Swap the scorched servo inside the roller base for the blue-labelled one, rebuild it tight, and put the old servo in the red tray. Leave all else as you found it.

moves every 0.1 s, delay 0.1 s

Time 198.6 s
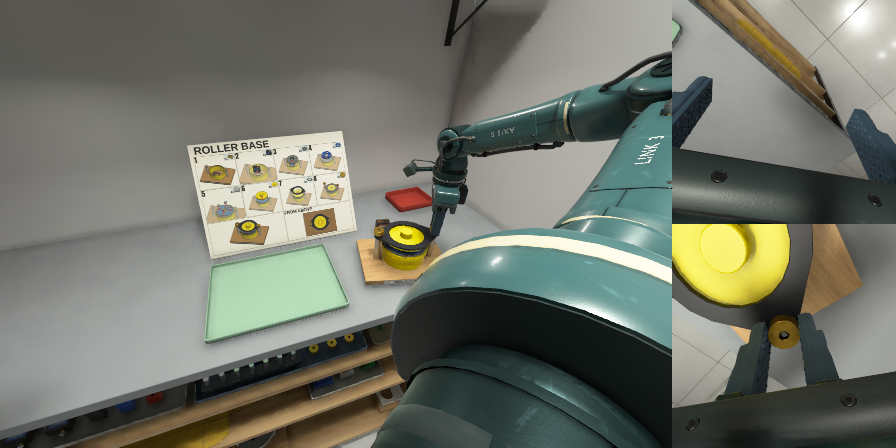C534 R558597380499600500539500592024e585511316 L403544275500600500433500426110e383522211 E452535

R501501499500555499500
R501501499500556499500
R501501499500555499500
R501501499500556499500
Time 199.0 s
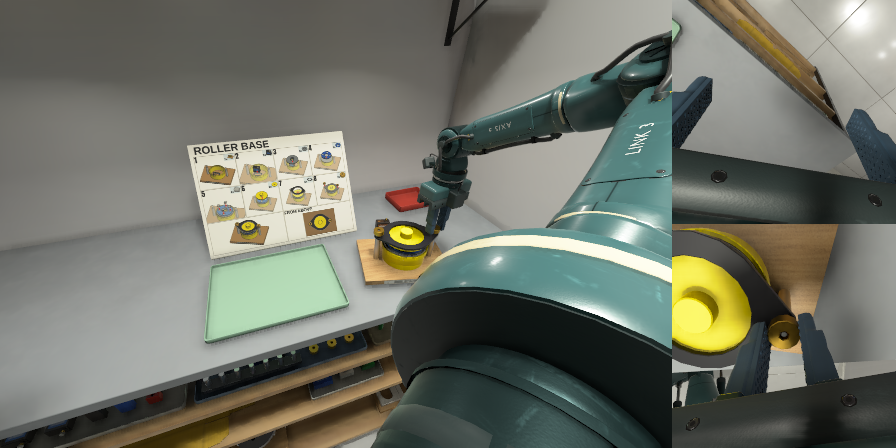C534 R558597380499600500594500534024e582507317 L403544275500600500433500426110e383522211 E452535

R501501499500556499500e490491503
R501501499500556499500
R501501499499555499500
R501501499499555499500
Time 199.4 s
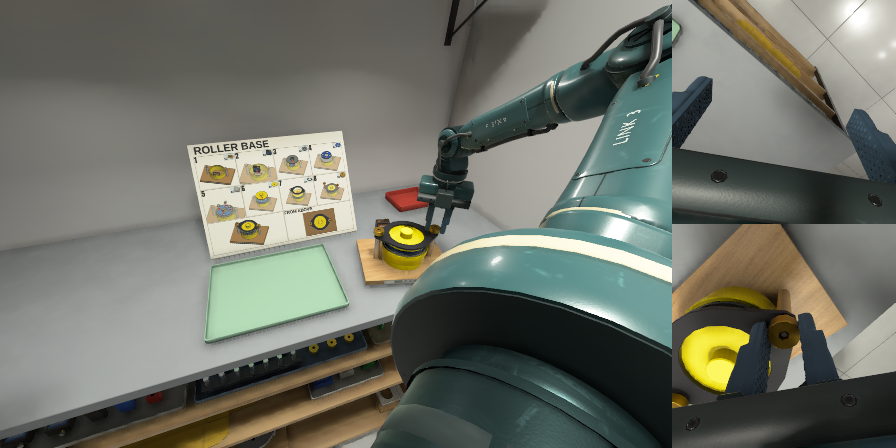C534 R558597380499600500589501455024e578503318 L403543275500600500433500426110e383522211 E452535

R501501499500556499500
R500501499500556499500
R500501499499556499500
R500501499499556499500
